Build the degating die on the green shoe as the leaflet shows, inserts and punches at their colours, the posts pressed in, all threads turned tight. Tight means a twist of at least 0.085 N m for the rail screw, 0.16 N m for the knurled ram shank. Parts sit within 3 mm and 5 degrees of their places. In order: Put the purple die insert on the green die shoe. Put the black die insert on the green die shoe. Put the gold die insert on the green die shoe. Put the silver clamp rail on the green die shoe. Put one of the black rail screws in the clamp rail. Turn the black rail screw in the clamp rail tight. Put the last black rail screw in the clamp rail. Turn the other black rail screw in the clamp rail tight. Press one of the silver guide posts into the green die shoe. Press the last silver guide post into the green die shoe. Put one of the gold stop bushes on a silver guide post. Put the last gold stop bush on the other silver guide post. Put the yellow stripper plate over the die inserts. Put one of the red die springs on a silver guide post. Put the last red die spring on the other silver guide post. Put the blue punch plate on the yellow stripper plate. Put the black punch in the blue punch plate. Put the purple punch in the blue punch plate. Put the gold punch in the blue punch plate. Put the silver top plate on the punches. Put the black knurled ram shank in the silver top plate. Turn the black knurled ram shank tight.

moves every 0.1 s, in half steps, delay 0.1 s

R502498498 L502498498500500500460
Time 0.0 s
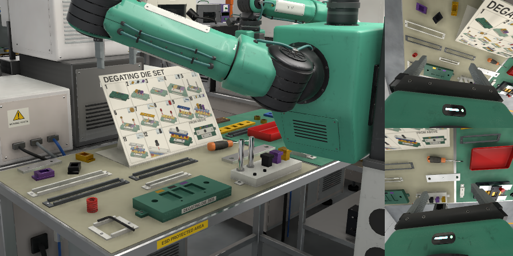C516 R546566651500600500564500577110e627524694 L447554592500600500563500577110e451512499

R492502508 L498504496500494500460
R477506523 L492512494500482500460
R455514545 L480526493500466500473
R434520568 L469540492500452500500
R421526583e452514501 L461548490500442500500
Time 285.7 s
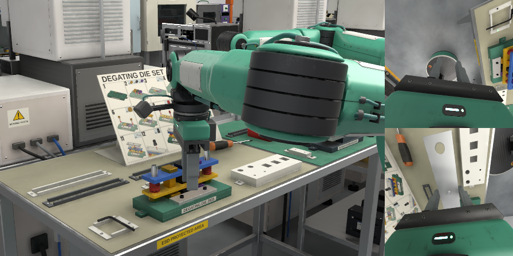C516 R527595600501600501569500427048e606540647 L499592464500600500480500598036e527529375

R439496387e402500432
R439494389e407494425
R439492389
R439494391
R442496393
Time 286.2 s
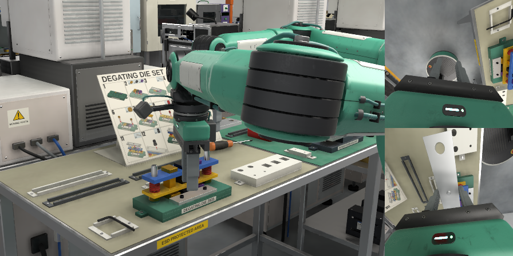C516 R509595570501600501569500427048e580539628 L499592464500600500480500598036e527529375

R444498399
R451502409
R459510424
R477518457
R493522490
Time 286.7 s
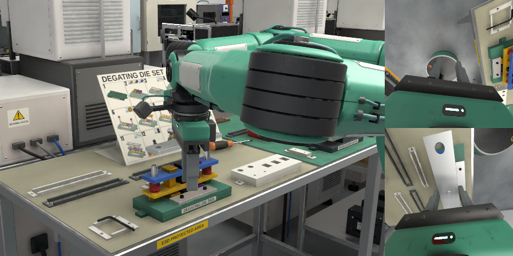C516 R494597543501600501569500428048e562540605 L499592464500600500480500598036e527528375

R502518506
R504508506
hold
hold
hold
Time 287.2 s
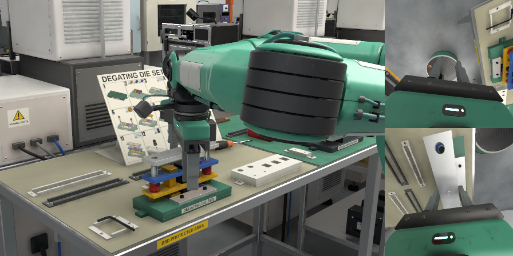C516 R493602542500600501569500428048e561543604 L499592464500600500480500598036e527528375

hold
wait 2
R504492502
R504492504
hold
hold
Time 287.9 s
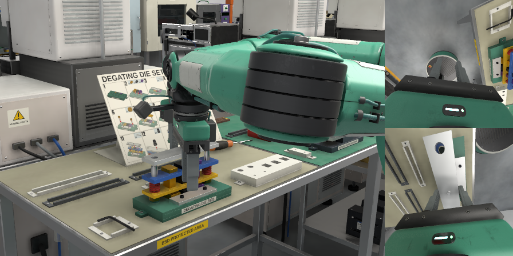C516 R493602542500600501569500428048e561543604 L499592464500600500480500598036e527528375

hold
R504500498
R504508496500502502500
R504514496
R504514500
R504514500
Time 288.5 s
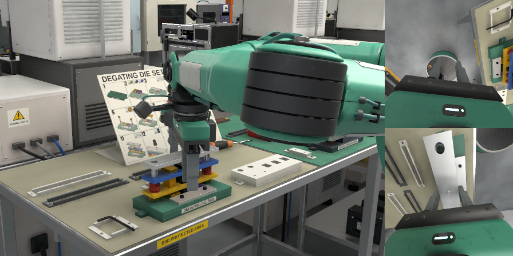C516 R493605541499600501568501427048e561544604 L499592464500600500480500598036e527528375

R504512502
hold
R504496502
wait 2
R504498502500500500510
R504498502500500500508
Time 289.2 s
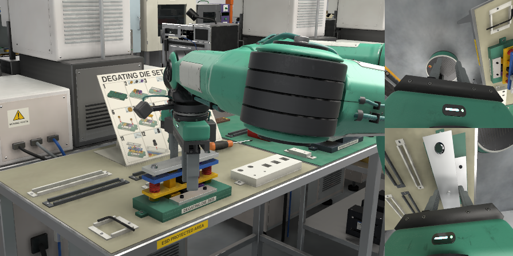C516 R493608541499600501568501427048e561546604 L499592464500600500480500598036e527528375

hold
hold
R502488502
R504468502
R519452515498500502490
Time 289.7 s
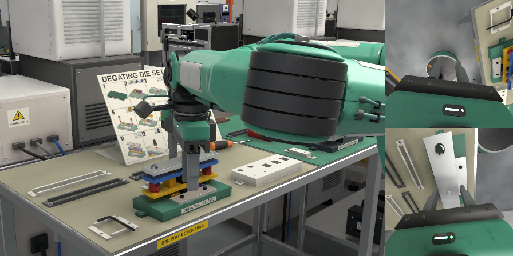C516 R493608542500600501568501427056e561546604 L499592464500600500480500598036e527528375

R542448536498498500500
R563456554500498500500
R576470570500498500500
R587484577
R593494583500498498500
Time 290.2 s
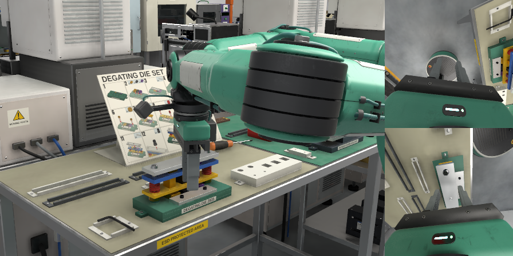C516 R505597552499600500569501428046e571540618 L499592464500600500480500598036e527528375

R597498584e583492583
R599500586500498500500e595496585
R599498586500496500500
R599500588
R597502588500498498500
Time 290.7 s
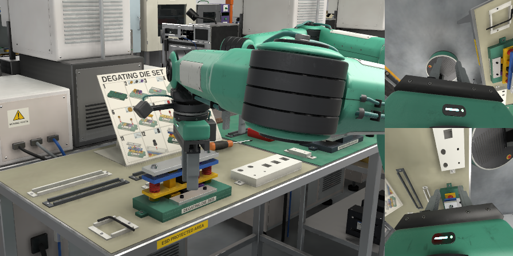C516 R530596574498600500571501429046e595539641 L499591464500600501480499598036e527528375

R599500588500498498500
R599500586500498498500
R599500586500498498500e628502536
R597500586
R597500586500498498500
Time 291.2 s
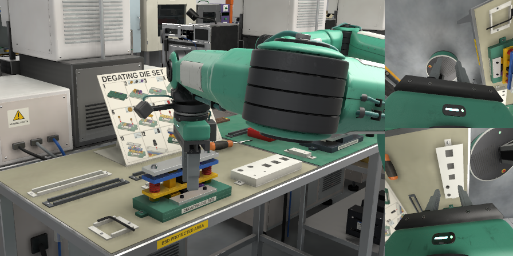C516 R557596597499600500572501431046e630541656 L499592464500600500480500598036e527528375

R597500586
R597500584502498500500
R597500584502496500500
R597498584
R597498584500498498500
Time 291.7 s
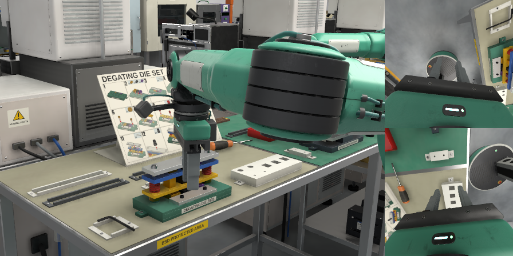C516 R583596620499600500574501432046e669545656 L499591464500600500480500598036e527528375

R595498585500498498500
R595498587
R595498585500498500500e603514446
R595500585e589518445
R595500583502498500500e579516445
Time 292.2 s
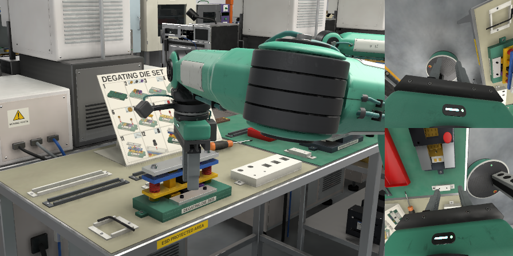C516 R610596644499600500575500434046e703548643 L499592464500600500480500598036e527529375

R595498585502498498500e567512450
R595498585500498498500e555506455
R595498585500498500500e544506459
R595498583502496500500e540506462
R595500583e528508470
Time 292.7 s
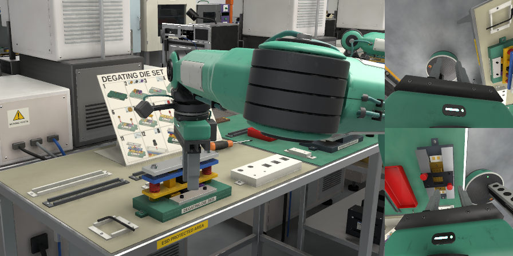C516 R636596667499600499576500435046e720551629 L499592464500600500480500598036e527528375

R595502583e519504479
R589514579500498500500e513502485
R580530573e508500492
R568550562e504500496
R549570545
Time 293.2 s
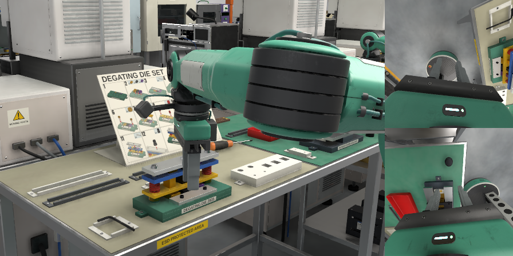C516 R661600688499600499578500437046e726553623 L499592464500600500480500598036e527528375

R528572526
R513558511e496504504
R502534502502498500500e498504502
R500512498e498502502
Re500500500
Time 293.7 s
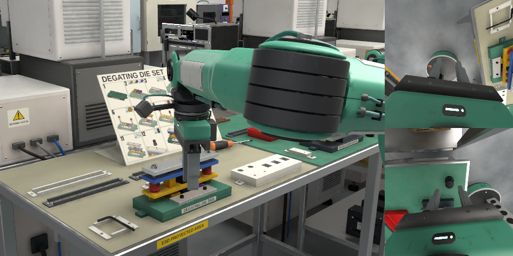C516 R669616695500600499578500437046e726553623 L499592464500600500480500598036e527529375

hold
hold
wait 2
R498498496
R496498494
hold
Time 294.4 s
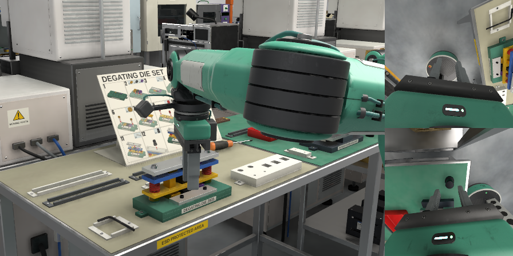C516 R669617695500600500578500438046e726553623 L499591464500600500480500598036e527528375

hold
hold
R504504500500510500500
R506512500500520500500
R506522498502526498500
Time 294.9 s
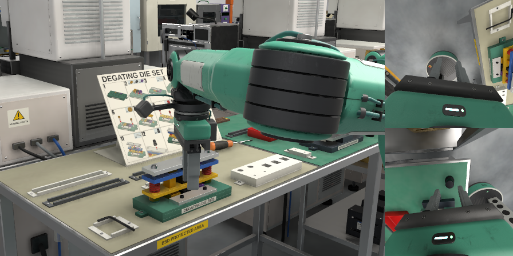C516 R669617695500600500575500434046e726553623 L499591464500600500480500598036e527528375

R506528498502528498500e500504500
R504534500500520500500e498512500
R504538500e496510502
R502538500
R502538498
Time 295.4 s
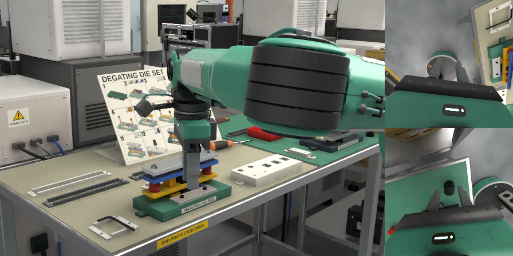C516 R670627695500600500563500422046e726554623 L499591464500600500480500598036e527528375

R500528498502500500500
R502518498
R502506498
hold
R500498498
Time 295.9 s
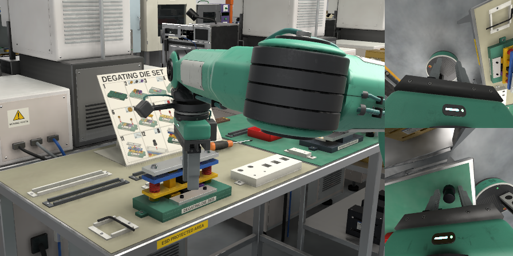C516 R670633695500600500563500422046e725554624 L499591464500600500480500598036e527528375

hold
R500498498500500500460
R502498498500500500460
R502498498500500500460
R502498498500500500490
R500494498500500500490
R500476498500500500490
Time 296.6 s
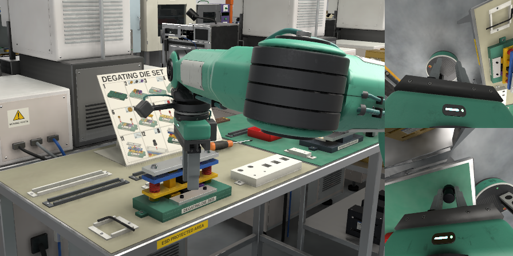C516 R670633695501600500563500422029e725554624 L499591464500600500480500598036e527528375

R500454498
R500434496e509502489
R500418494e509504489
R496410492500498500500
R489408487500494500500
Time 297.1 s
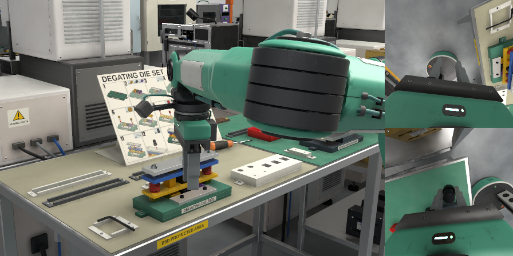C516 R669620694500600500563500422029e726554622 L499591464500600500480500598036e527528375

R477408477500488500500e500496500
R464412466500484500500
R447426451500476500500
R434444436500470500500e487498515
R419466425500464500500e483500519
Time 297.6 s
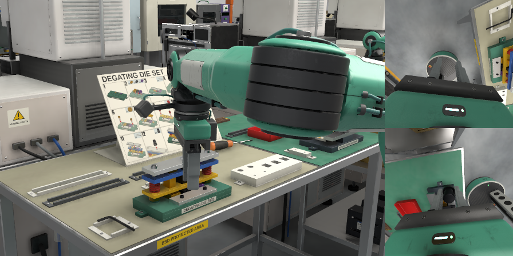C516 R661597687500600501573500431029e726552623 L499591464500600500480500598036e527528375

R411486417498460500500e479498523
R407496413498458500500e472498530
R405498413498458502500e464498536
R405500413498458502500
R405500413500458500500
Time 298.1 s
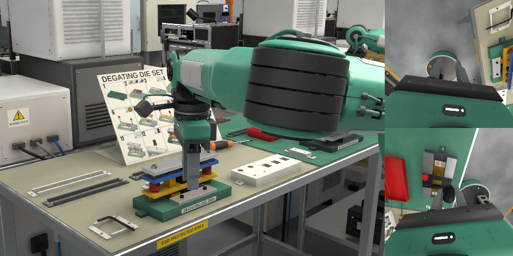C516 R637593666500600501592500462029e720551629 L499591464500600500480500598036e527528375

R407498411500458500500
R407498413498458502500
R407498415498458502500
R405498413498458500500
R405498413500458500500
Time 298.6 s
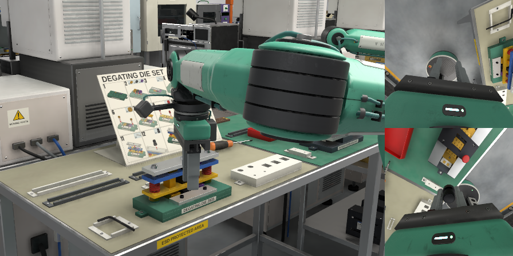C516 R611593644500600501600500501029e702548643 L499591464500600500480500598036e527529375

R405500413500458502500
R407498415500458502500e376484539
R409498415498458502500e368478532
R407496413500458500500e359480524 Le498502502
R407498413500458500500e351488513
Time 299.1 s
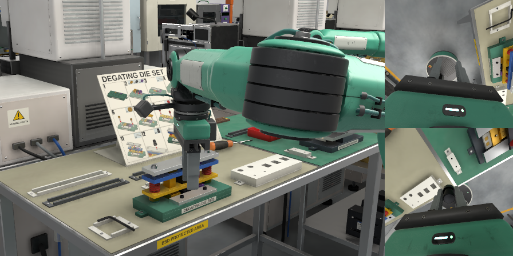C516 R584593621500600500592500540029e670544656 L499591464500600500480500598036e527528375

R405496415500458502500e354486501
R407498415498460502500
R409498415498460502500
R409498415500458502500
R407498415500458500500
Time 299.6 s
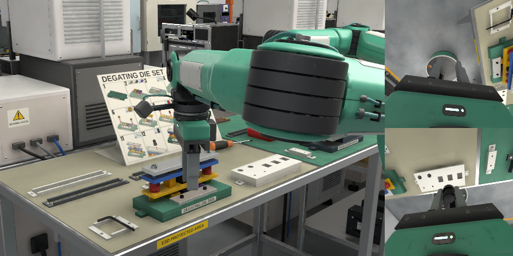C516 R558593598500600500570500572029e630541656 L499592464500600500480500598036e527528375

R407498415500458500500e371496450
R407498415498458502500e382490443
R407496417498458502500
R409496417500460502500
R409498417500460502500
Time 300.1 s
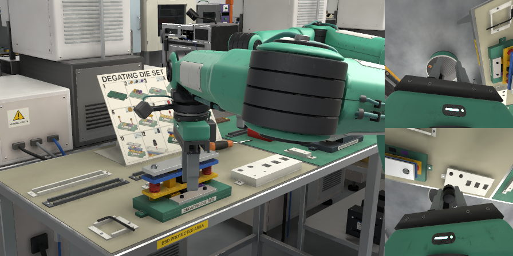C516 R532593576500600500536500593029e596539642 L499592464500600500480500598036e527528375

R407498417500458502500
R407498419500458502500
R409498421498460502500
R413500425498462502500
R424508434500466502500
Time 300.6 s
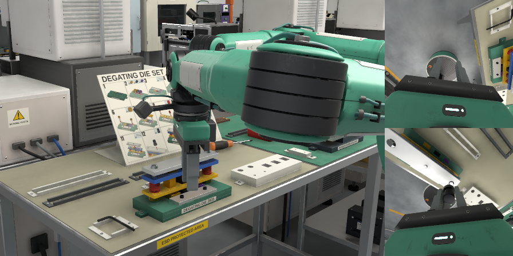C516 R506593553500600500498500600029e571540619 L499592464500600500480500598036e527528375

R437516446500470502500
R464522472
R490524497500496502500
R500520508
R502512506
